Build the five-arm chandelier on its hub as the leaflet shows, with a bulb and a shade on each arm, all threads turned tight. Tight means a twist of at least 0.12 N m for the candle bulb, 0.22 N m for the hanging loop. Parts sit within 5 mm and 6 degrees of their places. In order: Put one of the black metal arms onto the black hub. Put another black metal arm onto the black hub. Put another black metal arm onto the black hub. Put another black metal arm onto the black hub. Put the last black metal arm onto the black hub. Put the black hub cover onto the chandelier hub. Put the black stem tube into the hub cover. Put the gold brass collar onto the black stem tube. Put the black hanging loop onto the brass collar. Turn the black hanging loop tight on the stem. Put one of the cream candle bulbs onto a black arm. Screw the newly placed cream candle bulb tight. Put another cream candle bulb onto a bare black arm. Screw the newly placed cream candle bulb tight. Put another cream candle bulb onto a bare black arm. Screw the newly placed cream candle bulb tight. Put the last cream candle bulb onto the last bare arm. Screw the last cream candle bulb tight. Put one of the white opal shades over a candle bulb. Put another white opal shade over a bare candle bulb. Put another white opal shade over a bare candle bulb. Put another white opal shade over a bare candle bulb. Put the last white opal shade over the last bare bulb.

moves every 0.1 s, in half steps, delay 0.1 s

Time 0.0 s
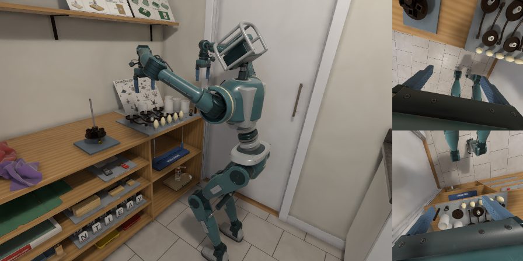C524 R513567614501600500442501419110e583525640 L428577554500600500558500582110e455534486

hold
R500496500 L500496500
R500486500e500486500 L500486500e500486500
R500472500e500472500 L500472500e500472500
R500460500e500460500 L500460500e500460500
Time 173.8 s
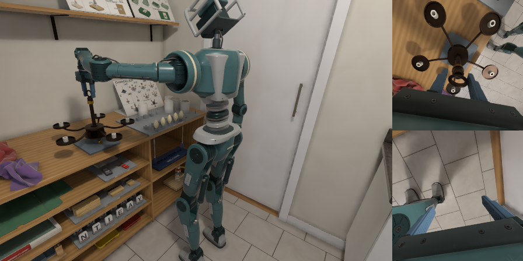C524 R568738589500600500567500574110e577608590 L357582531500600500598500479046e403535473

L500502500500398500500
L500500500500432500500
hold
hold
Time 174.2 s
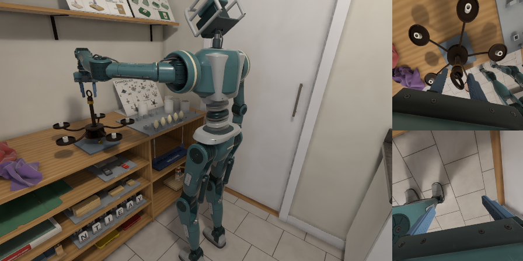C524 R568738589500600500567500574110e576608590 L357582531499600500596501528046e403535473

L500500500500500500465
hold
hold
hold
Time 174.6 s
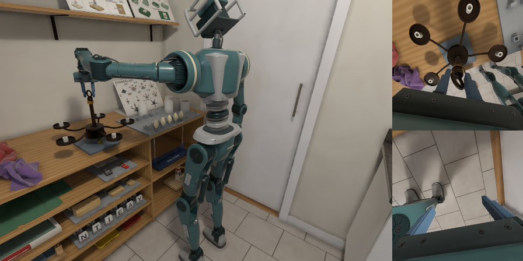C524 R568738589500600500567500574110e576608590 L357582531499600500596501529024e403535473

hold
hold
hold
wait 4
L500500500500546500500
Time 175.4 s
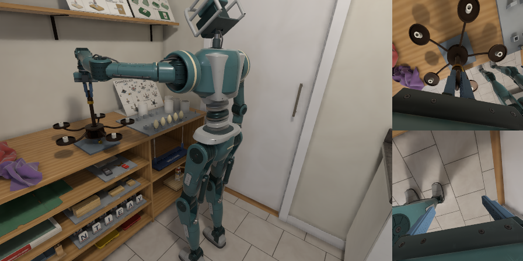C524 R568738589500600500567500574110e576608590 L357582531499600500596501528011e403535473

L500500500500590500500
L500500500500610500497
L498500499500612500509
L498500499500612500500
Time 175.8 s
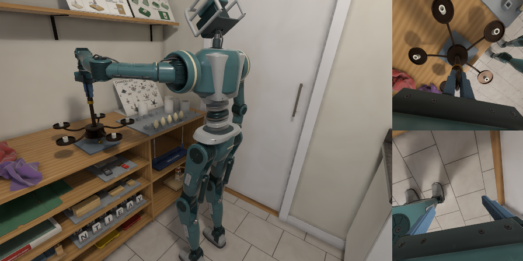C524 R568738589500600500567500574110e576608590 L357582531500600500591500458009e403535473

L497500501502612501500
L497502501502612501500
L497502501501612503500
L496502503501612503500
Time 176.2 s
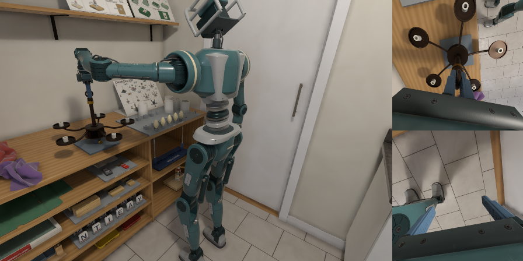C524 R568738589500600500567500574110e576608590 L357582531500600500531500405011e403535473

L498500504500612500500e501492503
L498500504500612500500
L498500504502612501500
L498500504502614501500
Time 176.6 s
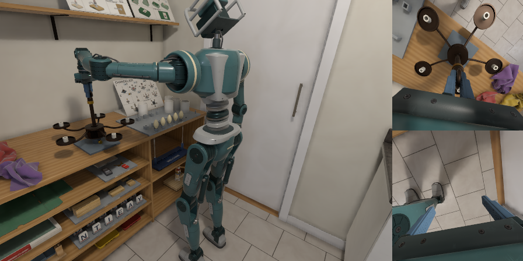C524 R568738589500600500567500574110e576608590 L357582531500600500452500412011e403534473

L501500503502612501500
L501500503502612501500
L501500503502610501500
L499500502499612502500
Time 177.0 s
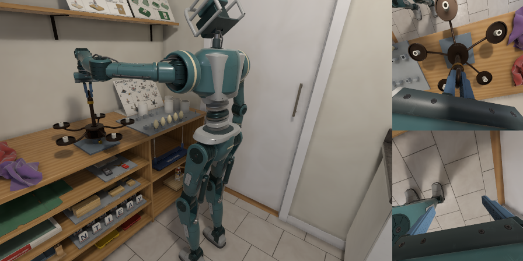C524 R568738589500600500567500574110e576608590 L357582531500600500403500474011e403535473

L500500500499612502500
L500500500500612500500
L498500499500612500500
L497500501500610500500
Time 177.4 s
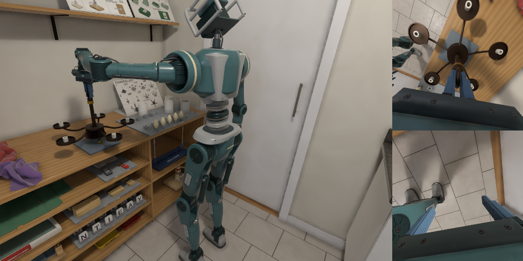C524 R568738589500600500567500574110e576608590 L357582531500600500415500553011e403535473

L497500501500612500500e503494499
L497500501502612501500
L497500501502612501500
L497502501500612500500
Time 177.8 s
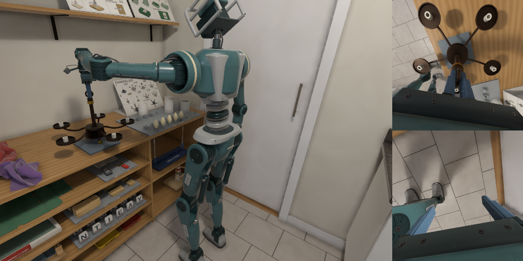C524 R568738589500600500567500574110e577608590 L357582531500600500480500598011e403534473

L497502501499612502500
L498500504499612502500
L498500504500604500535
L498500504500566500500
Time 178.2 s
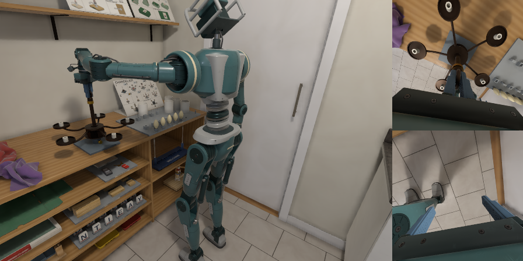C524 R568738589500600500567500574110e577608590 L357582531500600500556501583013e403535473

L501500503500526500500
hold
L501500498
hold
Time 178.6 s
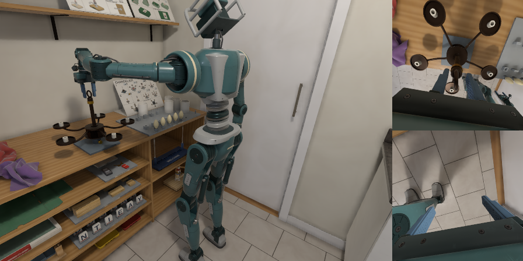C524 R568738589500600500567500574110e577608590 L357582531500600500566501576046e403535473

L500502500500492500500
L500500500500458500500
L500500500500422500500
L500500500500404500500
